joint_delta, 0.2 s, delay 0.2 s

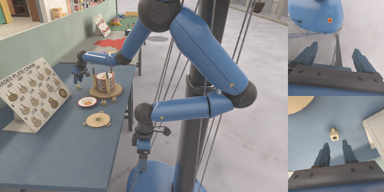R joints 24 27 62 -1 -64 5, 632 -465 65, 37 -19 -91, 48 88 1, 35. L joints 1 -54 134 0 -80 -1, 115 216 62, 0 0 -100, 0 100 0, 94. Torso joints 717. Base. Camera 90 778 681, 4 -86 -50, -100 -6 1

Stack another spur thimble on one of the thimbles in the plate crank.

R498507471497518499500 L501501500500499499500 B500500500
